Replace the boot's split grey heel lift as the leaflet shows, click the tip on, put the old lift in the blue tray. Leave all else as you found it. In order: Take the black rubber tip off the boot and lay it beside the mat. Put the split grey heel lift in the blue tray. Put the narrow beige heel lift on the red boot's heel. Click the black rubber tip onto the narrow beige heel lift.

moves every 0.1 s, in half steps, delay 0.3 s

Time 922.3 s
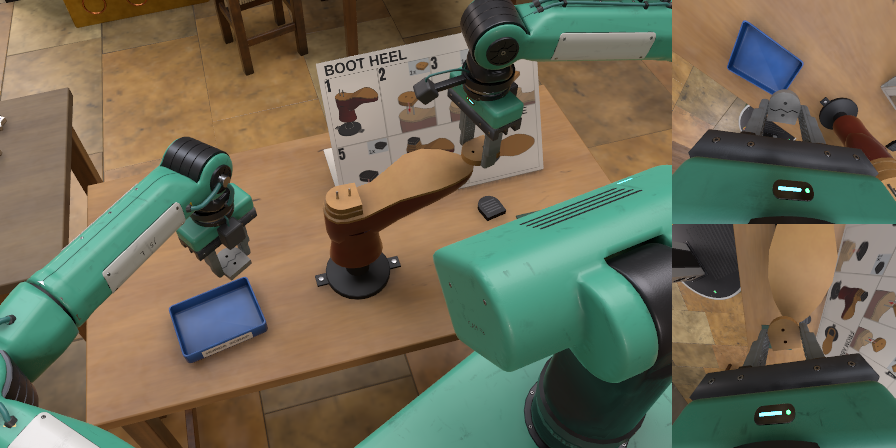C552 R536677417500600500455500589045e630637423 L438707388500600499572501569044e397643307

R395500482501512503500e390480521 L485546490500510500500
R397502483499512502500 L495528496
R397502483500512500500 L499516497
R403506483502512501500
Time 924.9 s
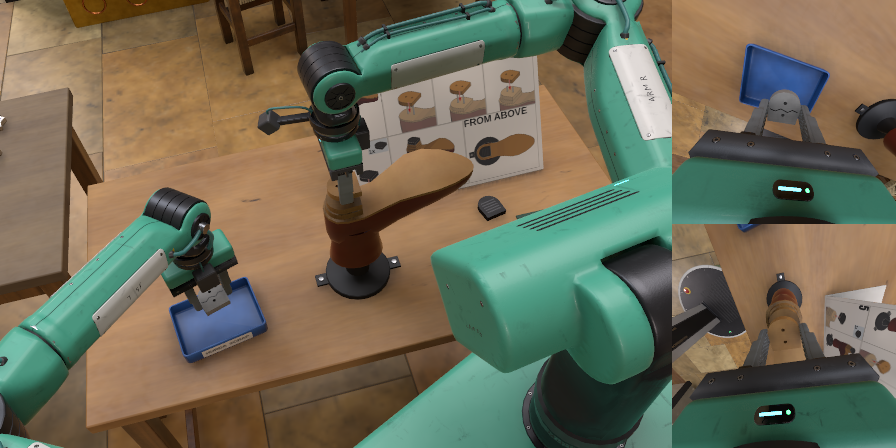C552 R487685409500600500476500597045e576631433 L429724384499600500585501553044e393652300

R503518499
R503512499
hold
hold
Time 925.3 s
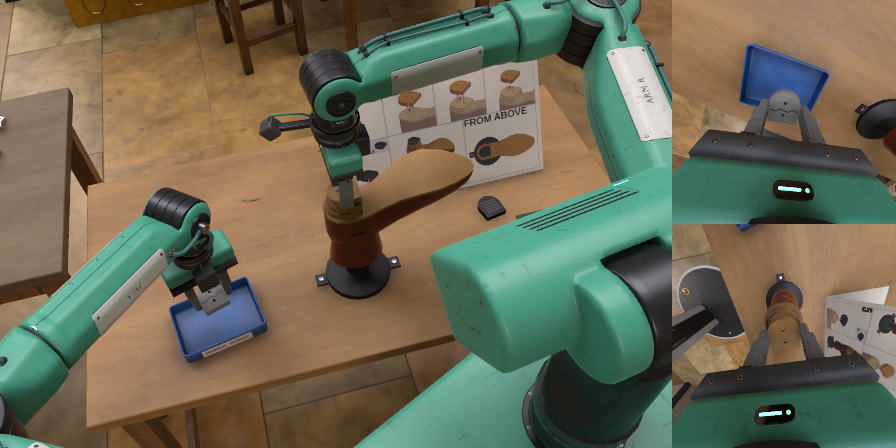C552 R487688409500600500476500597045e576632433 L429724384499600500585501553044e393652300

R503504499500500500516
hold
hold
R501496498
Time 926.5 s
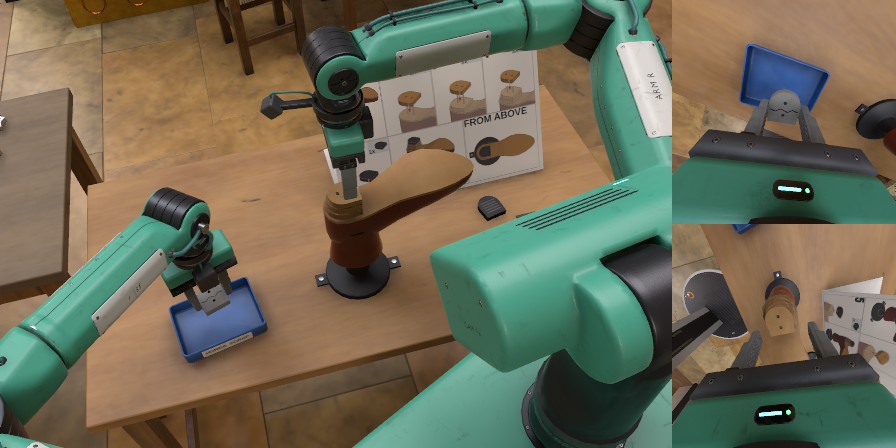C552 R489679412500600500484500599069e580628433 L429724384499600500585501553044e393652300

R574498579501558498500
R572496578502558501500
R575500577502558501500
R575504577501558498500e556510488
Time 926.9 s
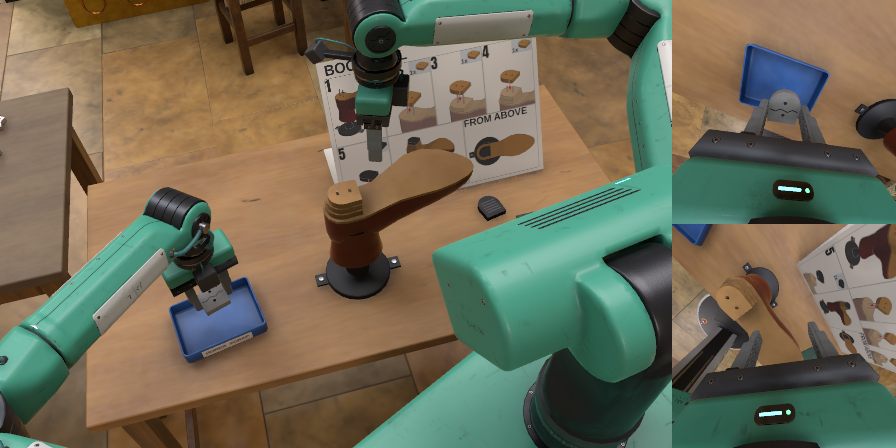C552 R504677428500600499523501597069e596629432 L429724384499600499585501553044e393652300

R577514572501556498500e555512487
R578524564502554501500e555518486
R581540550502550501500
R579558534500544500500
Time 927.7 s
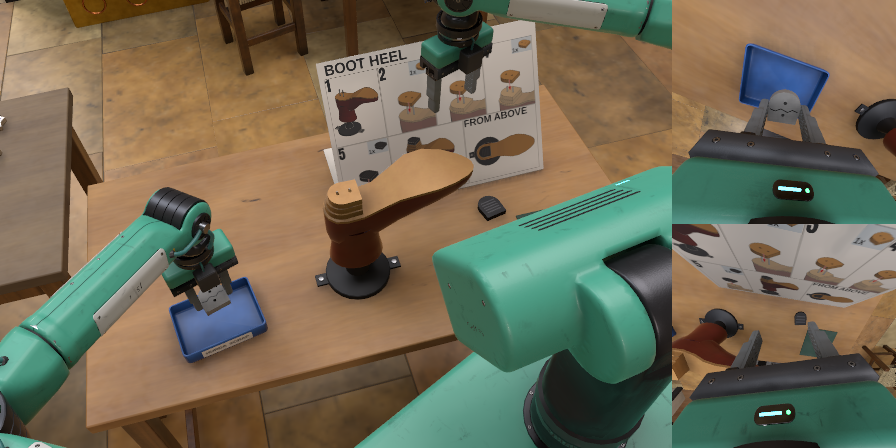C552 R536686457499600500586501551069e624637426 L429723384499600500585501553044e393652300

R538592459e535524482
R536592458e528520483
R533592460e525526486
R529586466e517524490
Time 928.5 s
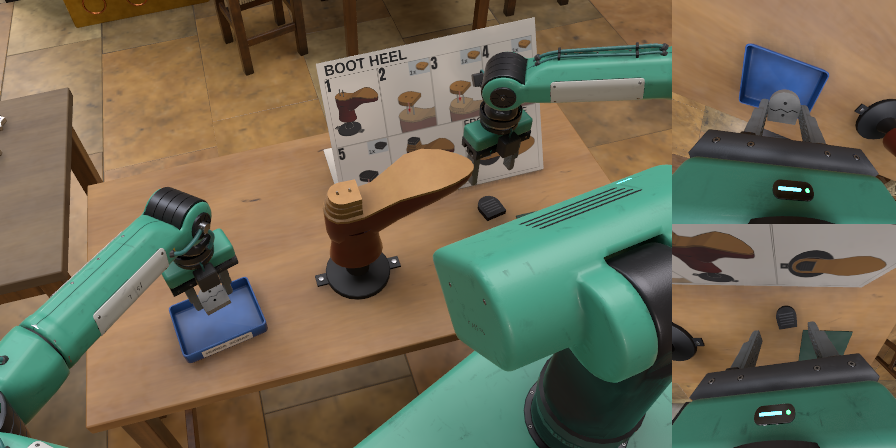C552 R554725446500600500591500541069e640649418 L429723384499600500585501553044e393652300

R500508496
R499502497
hold
hold
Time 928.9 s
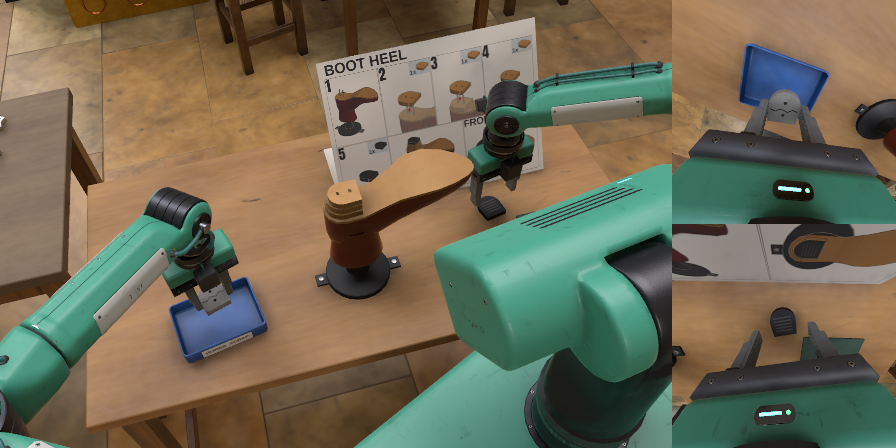C552 R556735444500600500591500541069e640651418 L429724384499600499585501553044e393652300

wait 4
R497498497
hold
hold
hold
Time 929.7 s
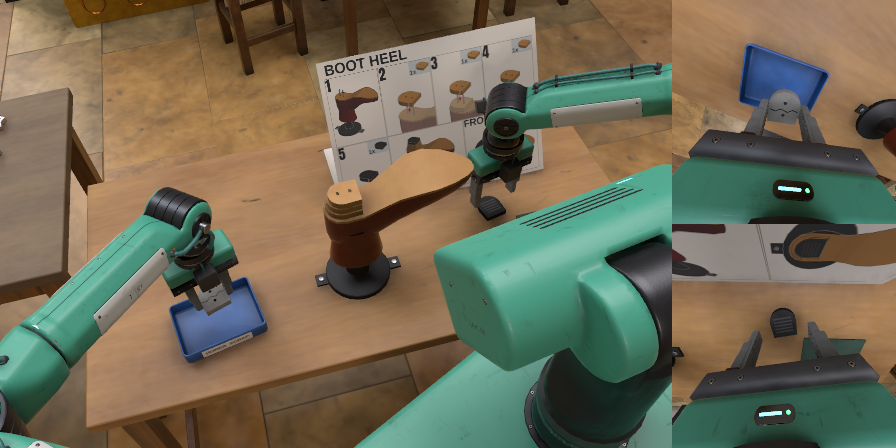C552 R556736444500600500591500541069e640652418 L429724384499600499585501553044e393652300

R500514496
R500530496500502500500
R499534497
R498528499
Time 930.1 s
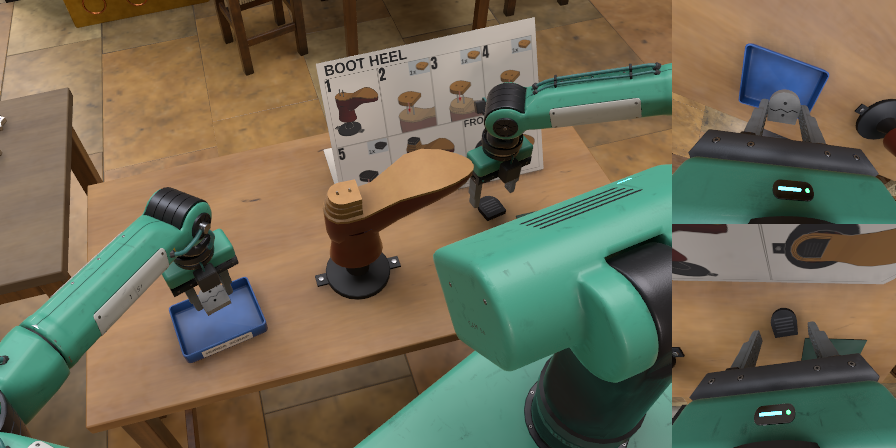C552 R556736444500600500591500541069e640652418 L429724384499600499585501553044e393652300

R499518497
R501510496
hold
R499500497
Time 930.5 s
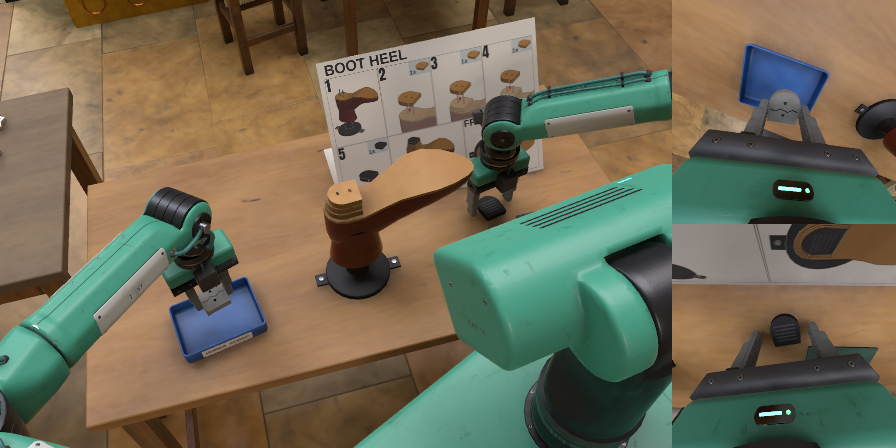C552 R555743444500600499591500540069e638653419 L429724384499600499585501553044e393652300

R499498497502500501460
R499498497502500501460
R501496498500500500460
R500498500500500500490
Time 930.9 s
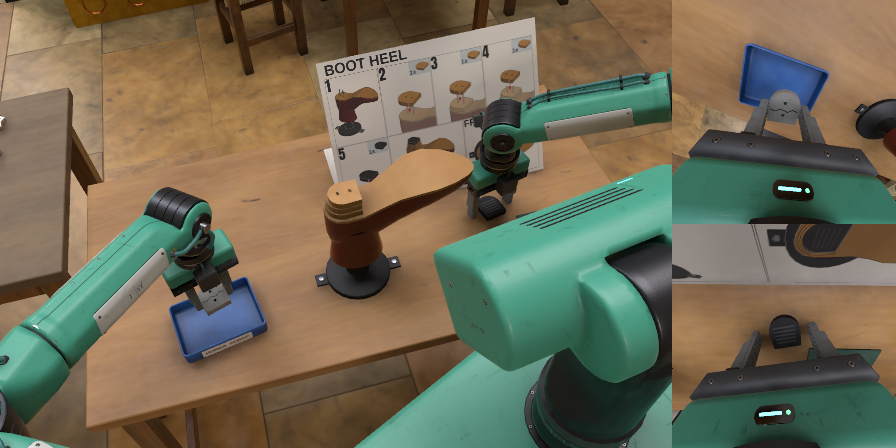C552 R555745444500600500591500540067e637654420 L429724384499600499585501553044e393652300

R500494500500500500490
R499480497500500500490
R499464497
R499462497
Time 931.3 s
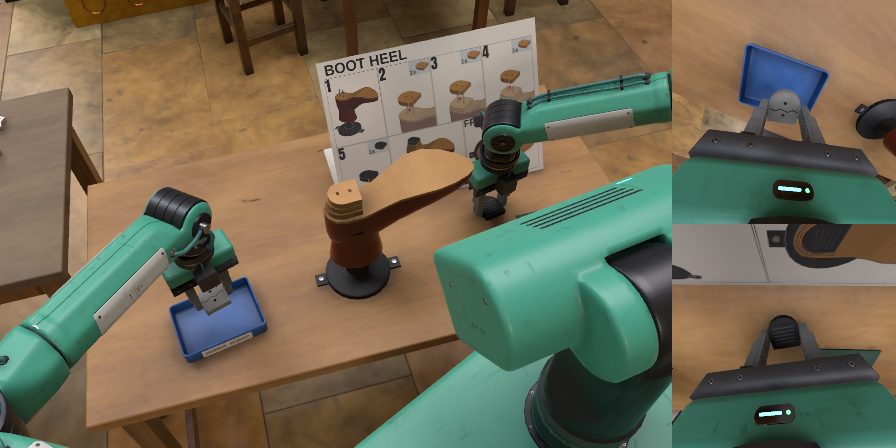C552 R555745444500600500591500540043e638654420 L429724384499600499585501553044e393652300

R501468496
Re497490503
R499492497
R499496497
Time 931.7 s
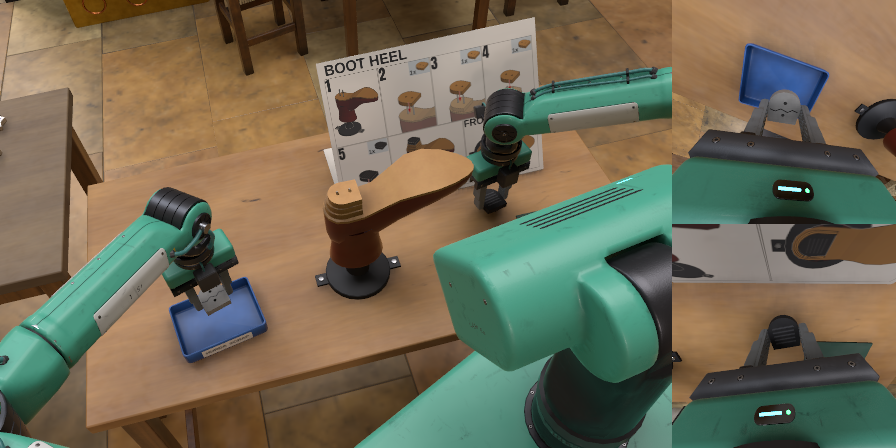C552 R555739444500600500591500540043e639653419 L429724384499600499585501553044e393652300

hold
R498492499
R493470508
R483444517
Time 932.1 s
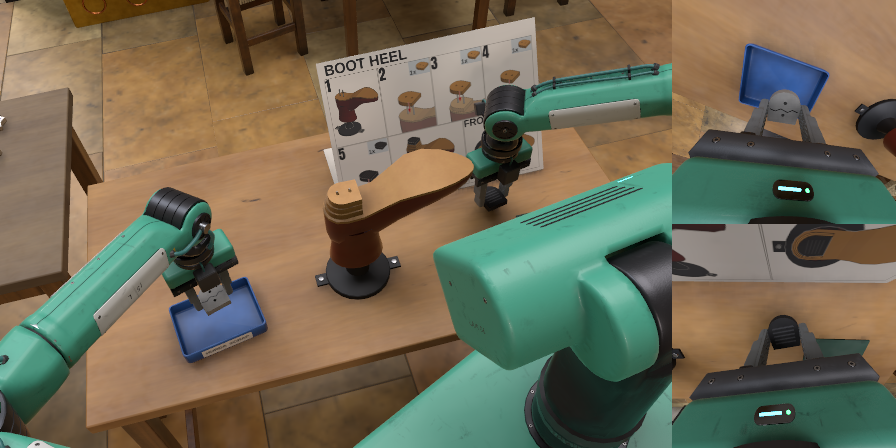C552 R555737444500600500591500540043e639651419 L429724384499600499585501553044e393652300

R476420523
R472408527
R470402531
R468400530e467468517
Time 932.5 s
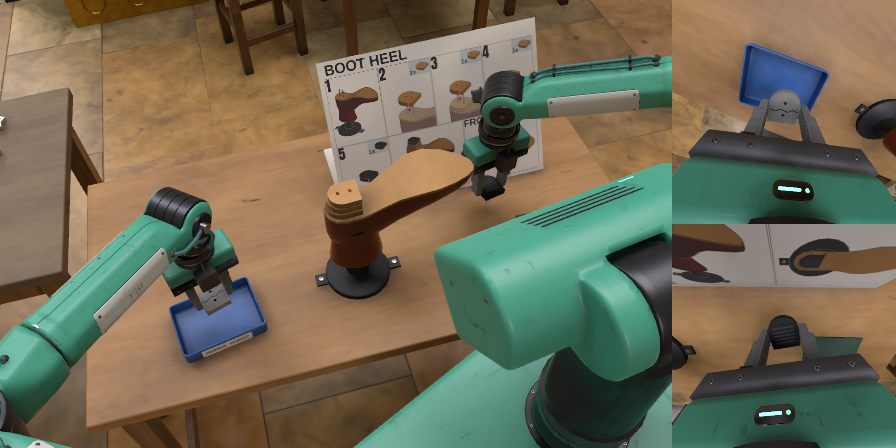C552 R553729446500600500591500541043e639650419 L429724384499600499585501553044e393652300

R469400529501500498500 Le502500505
R469400529e463466517
R463402522500494500500
R458408513500488500500
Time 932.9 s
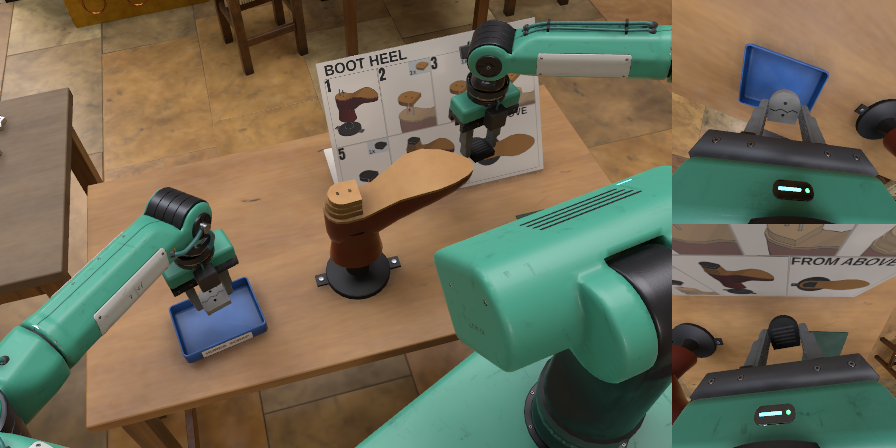C552 R547709453499600500591501541043e634645421 L429724384499600499585501553044e393652300

R447408498500480500500
R438416482501472498500
R431430464503462499500
R426446449500454500500e439468517
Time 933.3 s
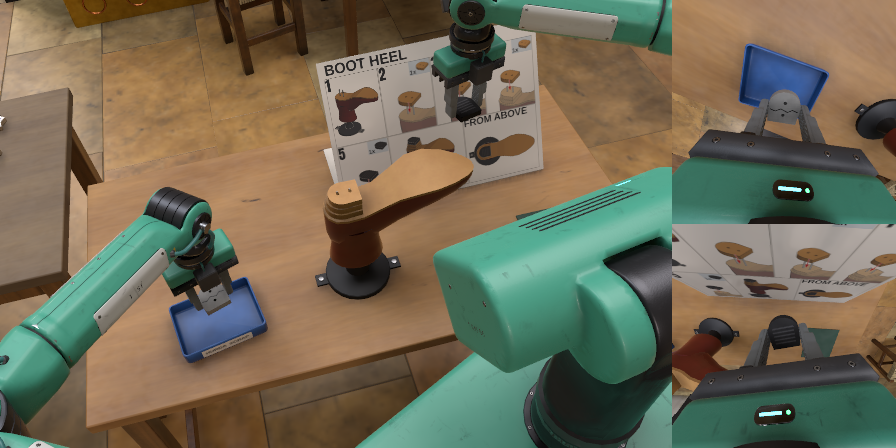C552 R540691458500600500590500545043e627639425 L429724384499600499585501553044e393652300

R425464435500448500500e440472515
R426478427500446500500e436482515
R428490422500444500500e436488513
R429496420497444501500e435492513
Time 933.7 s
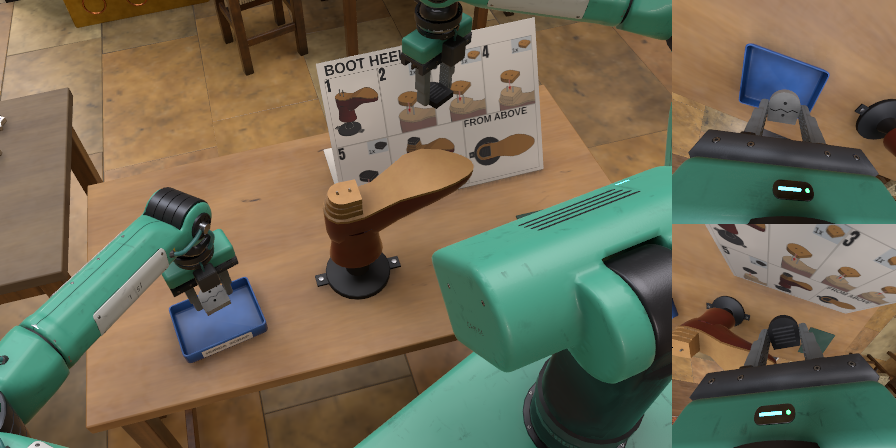C552 R524676450500600500571500570043e615632428 L429724384499600499585501553044e393652300

R429498418497444501500e429490510
R429498418500444500500e425492509
R431498419500444500500e422492506
R433500419500444500500e421494503
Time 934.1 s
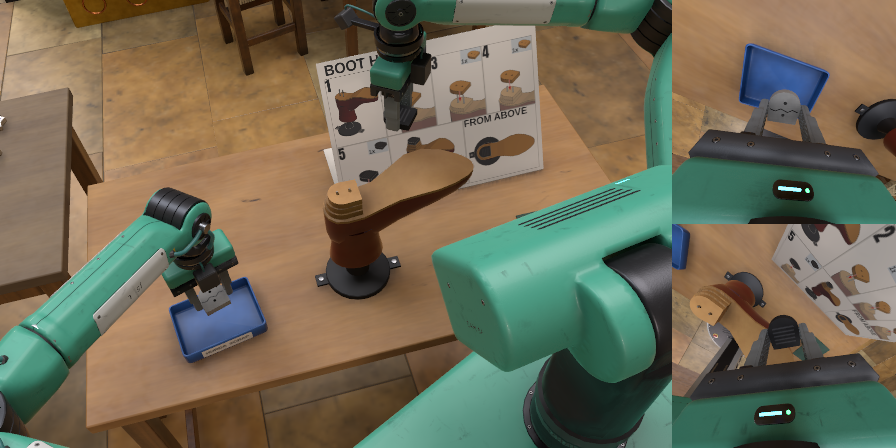C552 R508674434500600500537500593043e602628431 L429724384499600499585501553044e393652300

R438510423499448502500e424500502
R445520433499456502500
R463534457500472500500
R483538478500486500500
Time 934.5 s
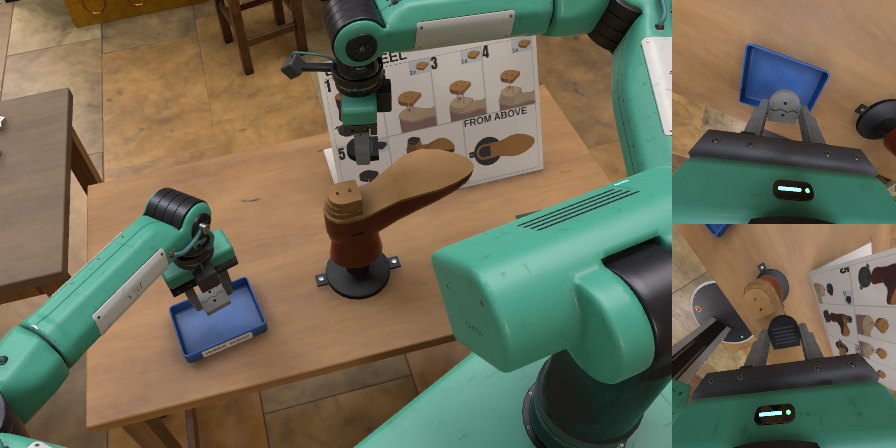C552 R494674417500600500497500600043e586626432 L429724384499600499585501553044e393652300

R497530492499494502500
R501516498
R503506499500500500500
hold
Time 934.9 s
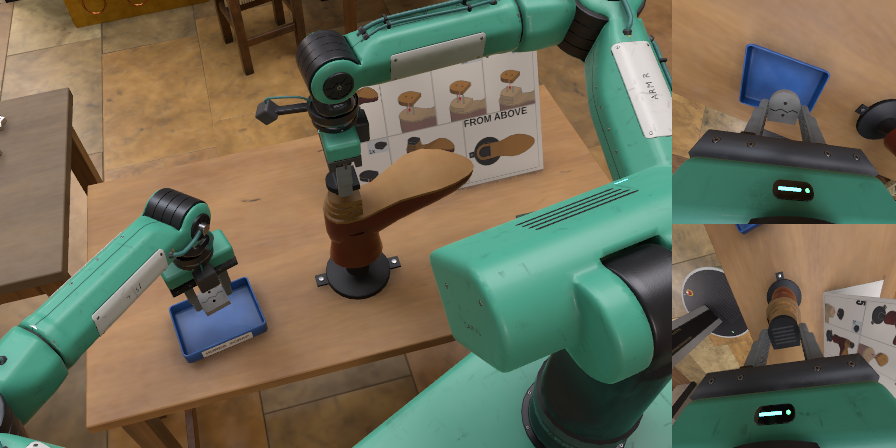C552 R487682409500600500479500598043e576629432 L429724384499600499585501553044e393652300

hold
hold
hold
R503498499
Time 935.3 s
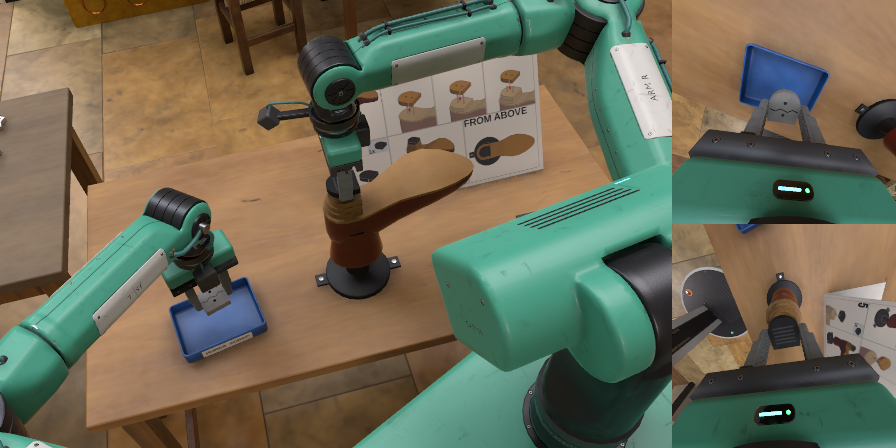C552 R487683409500600500478500598043e576630433 L429724384499600500585501553044e393652300

R504498500
hold
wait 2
R501504496
R500510496
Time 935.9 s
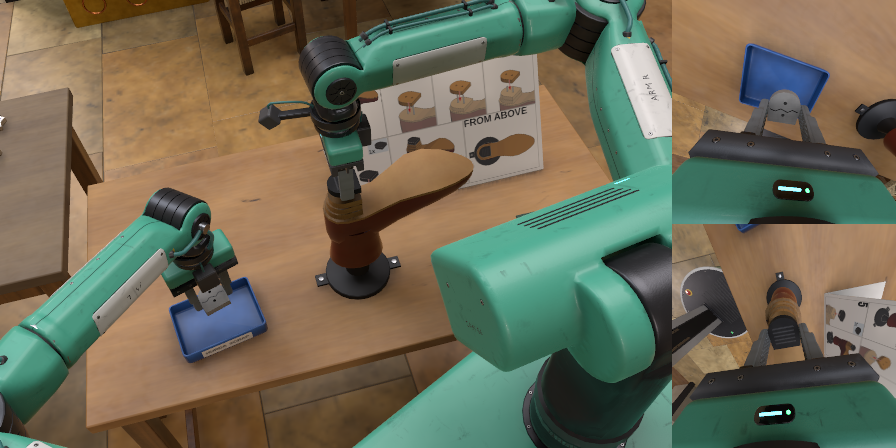C552 R487683409500600500478500598043e576630433 L429724384499600500585501553044e393652300

R501512498
R501510498
R501512498
R501514498
hold
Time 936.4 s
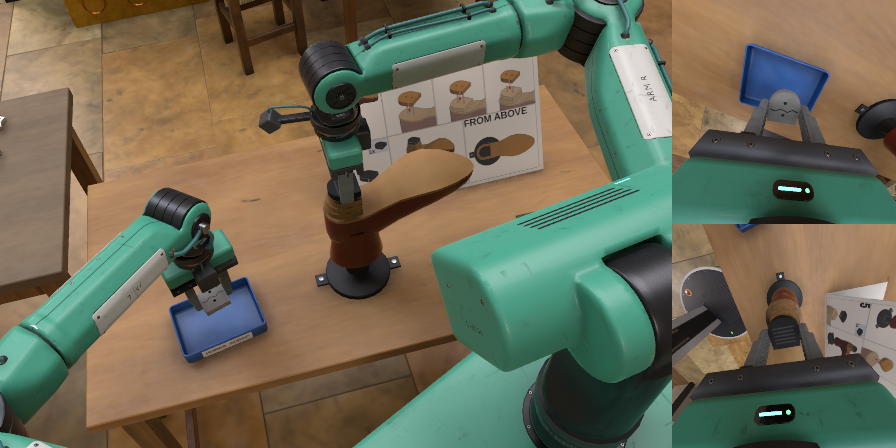C552 R487685409500600500478500598043e576631433 L429724384499600500585501553044e393652300

hold
hold
R501502498
R501496498
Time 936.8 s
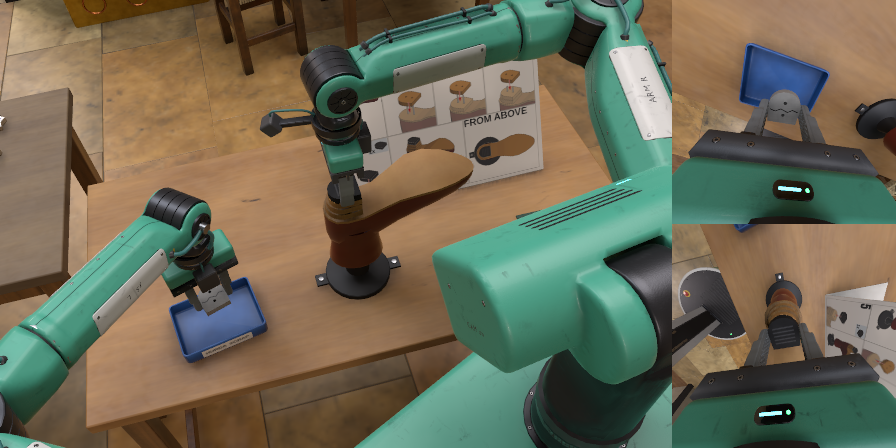C552 R487686409500600501478499598043e576632433 L429724384499600500585501553044e393652300

R501494496
hold
hold
hold
R501494498498500499525 L494524500
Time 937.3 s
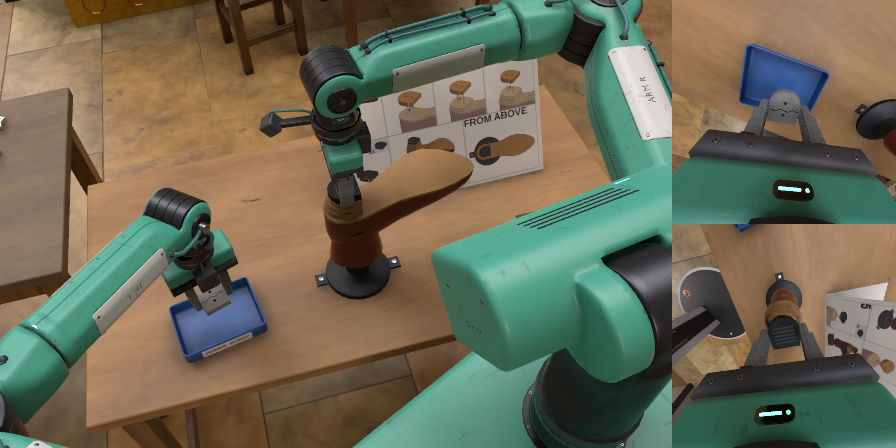C552 R487686409500600501478499598043e576632433 L429724384499600499585501553044e393652300

L488550502
L488568502
R501496498 L493570501
R503476497e500482496 L498560499
R505450498e500474494 L501542498
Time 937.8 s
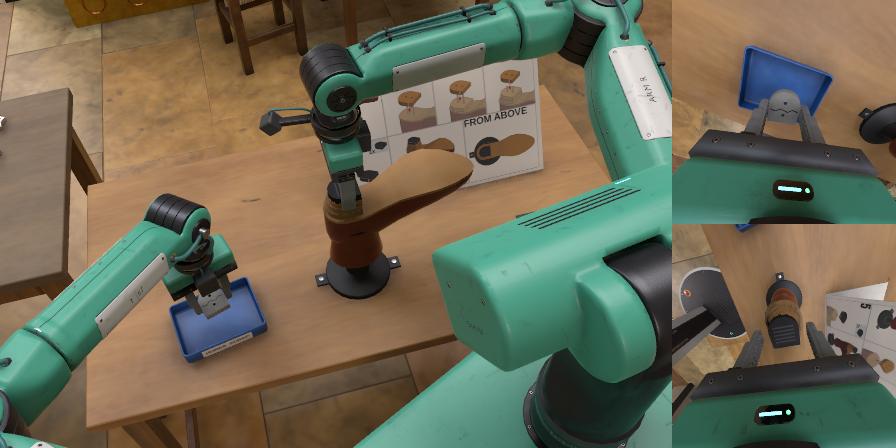C552 R487686409500600500478500598068e576632433 L428729384499600499585501553044e393655300

R514430503e511470494 L501526498
R526426510 L500518500500500500514
R549440524 L501510498500500500509
R566458533
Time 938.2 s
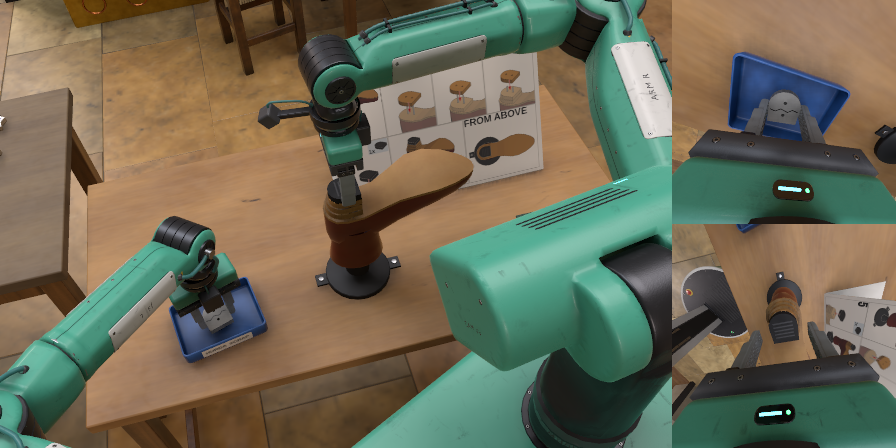C552 R487683409500600500478500598068e577628432 L427741385499600499585501553044e394661301

R574472536 L503498499
R569476532
R556482527e552500495
R542486519
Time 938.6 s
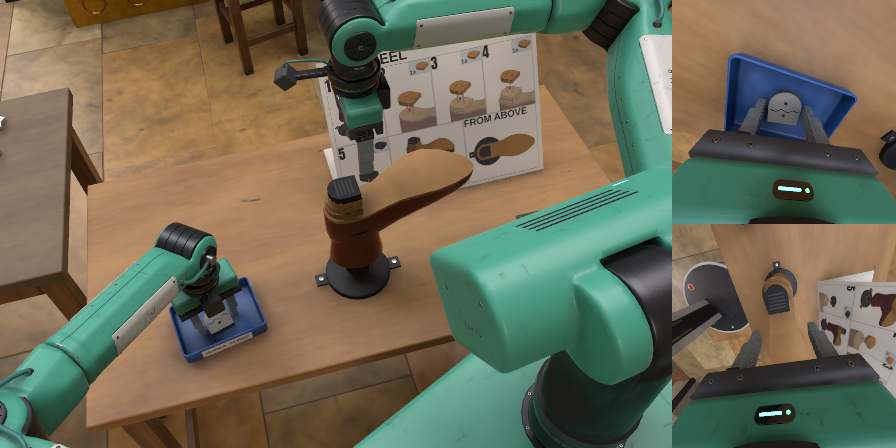C552 R496669414500600500478500598068e586625432 L426744385499600499585501553053e395663302

R522492509
R508496501
hold
hold
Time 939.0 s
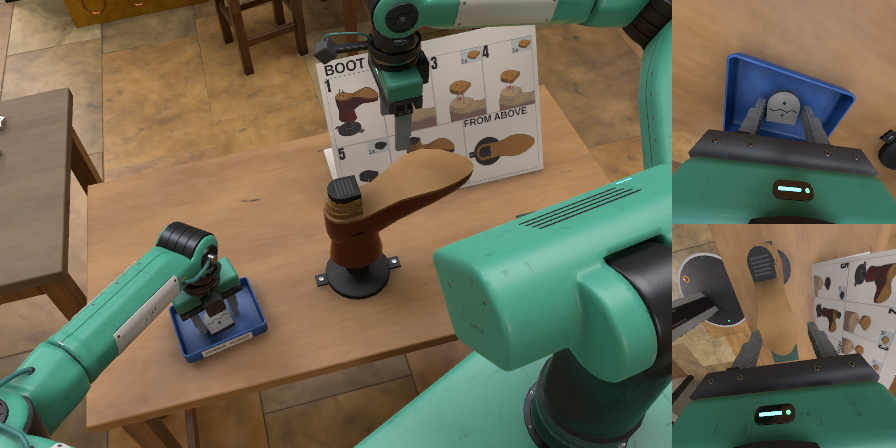C552 R509665420500600500478500598068e599625431 L427744385499600499585501553053e395663302

hold
hold
R500498496
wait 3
L501466498
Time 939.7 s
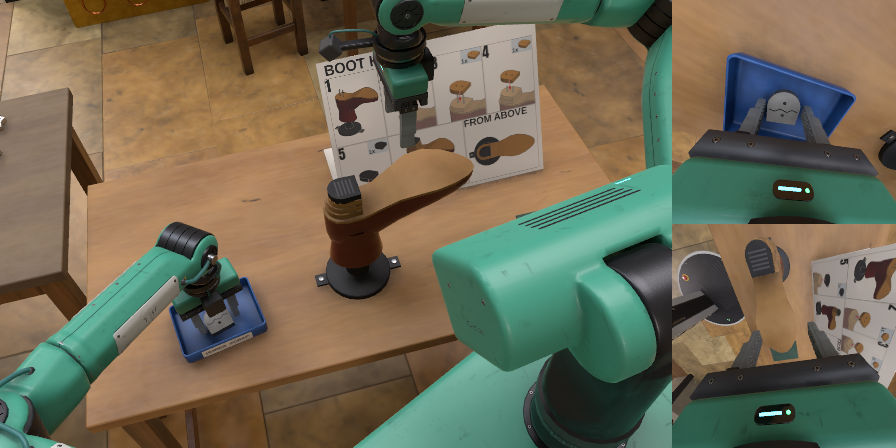C552 R509665420500600500478500598068e600625431 L427744385499600499585501553053e395663302

L501434498500500500515
L501408498
L501404498e495452496
L501414498e496454499
L501436498
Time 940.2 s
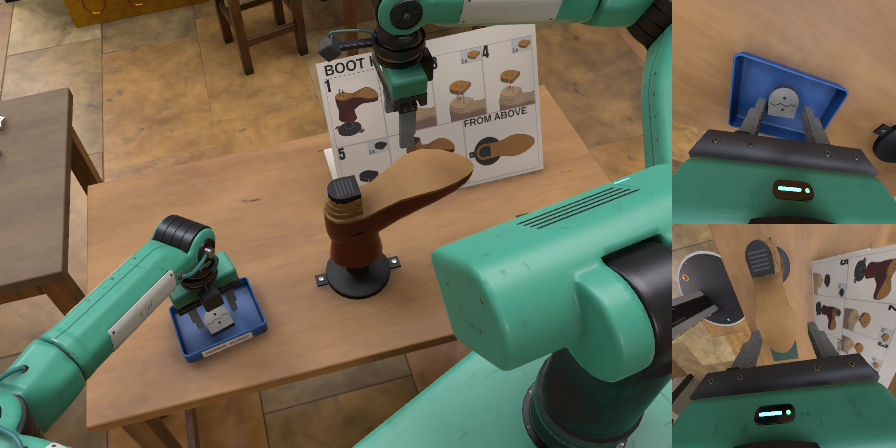C552 R509665420500600500478500598068e600625431 L427740385499600499585501553053e394659301

L501466498
hold
L499498497
hold
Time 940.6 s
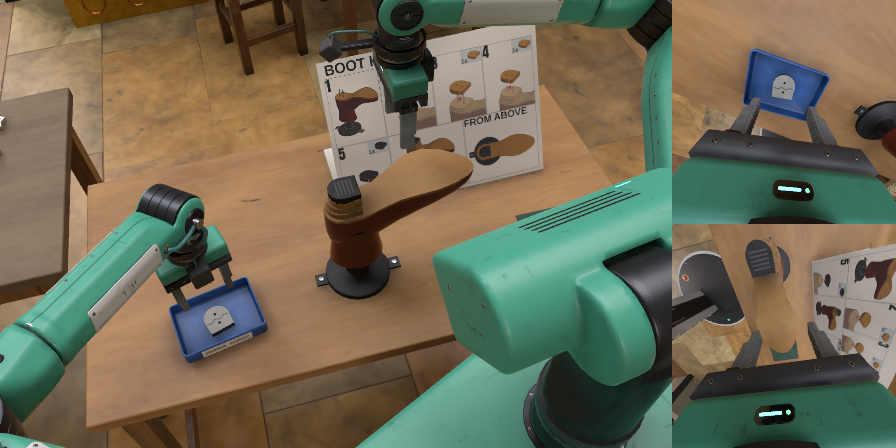C552 R510665420500600500478500598068e600626431 L427721385499600499585501553068e393650300

hold
R501498498
hold
hold
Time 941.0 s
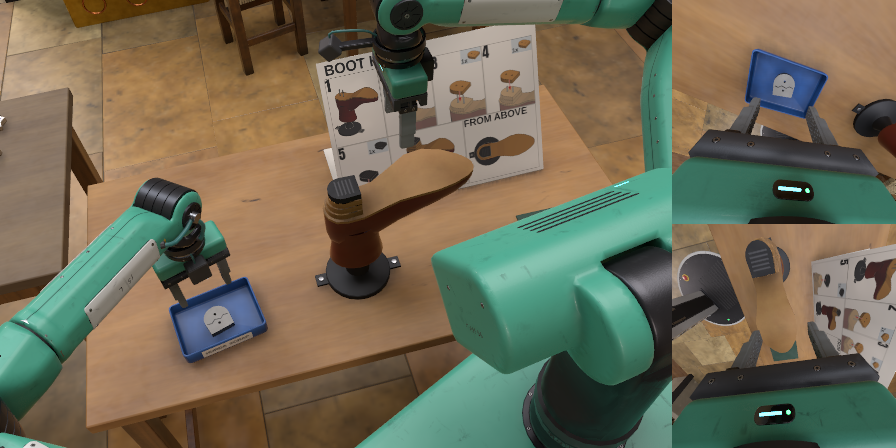C552 R509665420500600500478500598068e600626431 L427719385499600499585501553068e393650300

hold
hold
hold
hold
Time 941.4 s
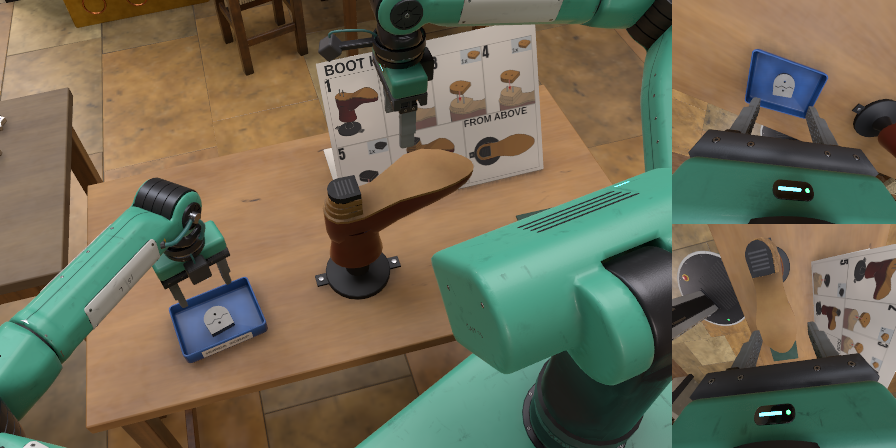C552 R509665420500600500478500598068e600626431 L427719385499600499585501553068e393650300

done
